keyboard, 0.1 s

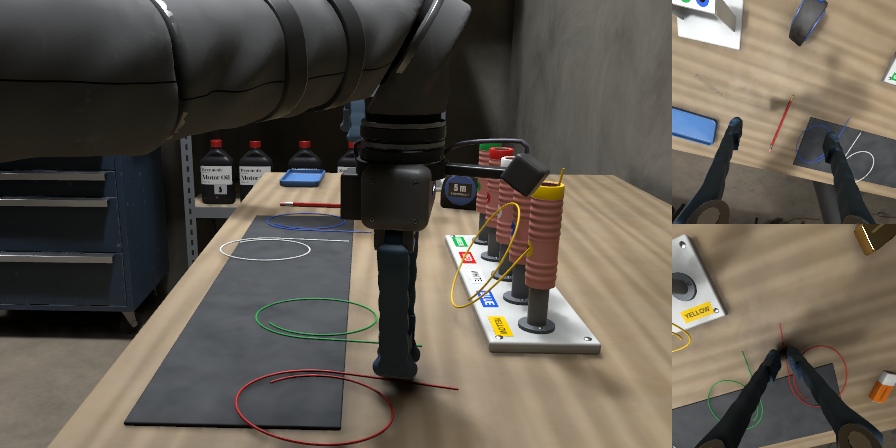R 50 244 492, 0 100 0, -20 0 -98, 11. L 30 135 1101, 0 100 0, 7 0 -100, 124. Camera 270, 0 26 97, 100 0 0

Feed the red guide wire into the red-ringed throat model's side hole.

R> d1 f5
